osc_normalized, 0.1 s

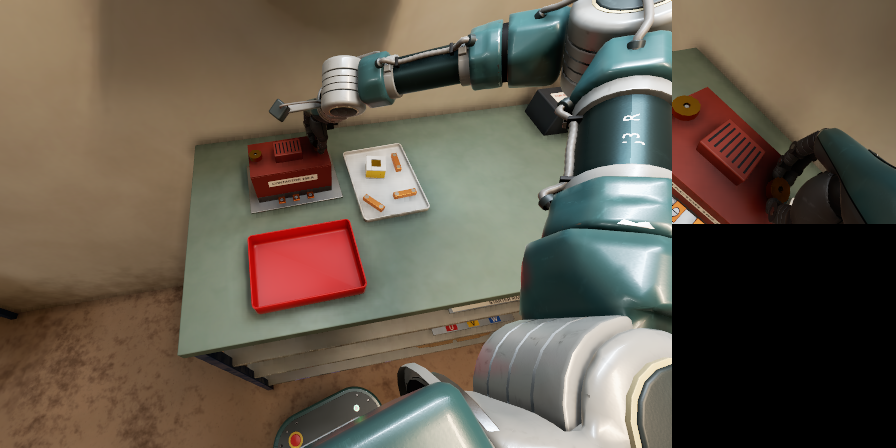R 608 -210 119, -1 0 -100, 100 -6 -1, 19, tips 16 30 124, 24 64 125, 7 65 124, -10 42 56, -22 41 51. Base. Head -24 57. Camera 118 -32 604, 49 -22 -84, -41 -91 0

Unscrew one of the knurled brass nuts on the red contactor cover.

[0.000, 0.002, 0.000, 0.007, -0.002, 0.177, 0.91, 0.000, 0.000, 0.000, 0.000, 0.000, 0.000, 0.000, 0.000, 0.000, -0.001, 0.010, -0.003, 0.000, 0.000, 0.000, 0.000, 0.000, 0.000, 0.000, 0.000]
